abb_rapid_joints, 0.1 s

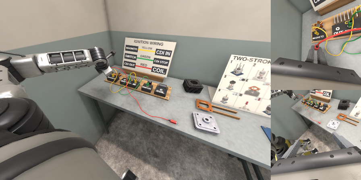R joints 9 65 44 138 -55 94 -3, 265 -235 311, 34 69 -64, 88 -48 -5, 110. L joints 83 89 -85 116 46 -76 19, 444 509 153, 49 49 -72, -8 -79 -60, 12. Torso joints 383. Base. Head 35 40. Camera 110 48 446, 63 44 -64, 57 -82 0
T_ROB_R: MoveAbsJ [9.2,65.2,44.2,137.7,-54.7,93.9,-2.6], vmax, fine, tool0;
T_ROB_R: g_MoveTo 110.0;
T_ROB_L: MoveAbsJ [82.9,88.7,-85.5,115.7,45.8,-76.2,18.6], vmax, fine, tool0;
T_ROB_L: g_MoveTo 11.8;
Set_torso [383.0];
Set_base [0.0,0.0,0.0];
Set_head [34.7,40.1];

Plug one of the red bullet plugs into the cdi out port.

T_ROB_L: MoveAbsJ [82.3,86.7,-84.0,112.0,50.3,-67.6,33.3], vmax, fine, tool0;
T_ROB_L: g_MoveTo 0.0;
Set_base [-0.1,0.0,0.0];
